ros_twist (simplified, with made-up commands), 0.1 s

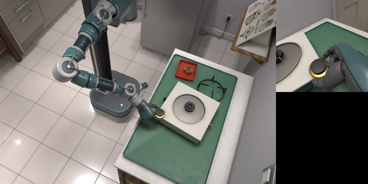R 512 -379 92, 58 47 -67, 62 -79 -2, 34, tips 15 12 124, 15 80 125, 6 43 73, -10 40 65, -21 39 59. Base. Camera 610 -937 1216, -20 48 -85, 90 43 3

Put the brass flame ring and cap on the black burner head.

twist: {linear: {x: 0.001, y: 0.001, z: 0.023}, angular: {x: 0.00, y: 0.00, z: 0.00}}
gripper: {position: 0.019}
thumb: {thumb_x: 0.002, thumb_y: 0.022, thumb_z: -0.007}
index: {index_x: 0.006, index_y: -0.024, index_z: -0.011}
middle: {middle_x: 0.000, middle_y: 0.001, middle_z: -0.014}
ring: {ring_x: 0.000, ring_y: 0.000, ring_z: -0.013}
little: {little_x: 0.002, little_y: 0.010, little_z: -0.013}
cmd_vel: {linear: {x: 0.000, y: 0.000}, angular: {z: 0.00}}
